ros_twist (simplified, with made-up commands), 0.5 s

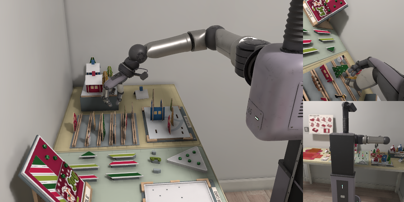R 479 -376 135, 1 0 -100, 98 21 1, 14, tips 12 26 104, 20 53 105, 6 53 105, -8 34 55. Base. Camera 451 622 614, -10 -90 -43, -99 11 1

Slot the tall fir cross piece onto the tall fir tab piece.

twist: {linear: {x: 0.064, y: 0.029, z: -0.023}, angular: {x: 0.00, y: 0.03, z: -0.47}}
gripper: {position: 0.014}
thumb: {thumb_x: 0.000, thumb_y: 0.000, thumb_z: 0.000}
index: {index_x: 0.000, index_y: 0.000, index_z: 0.000}
middle: {middle_x: 0.000, middle_y: 0.000, middle_z: 0.000}
ring: {ring_x: 0.000, ring_y: 0.000, ring_z: 0.000}
cmd_vel: {linear: {x: 0.000, y: 0.000}, angular: {z: 0.000}}
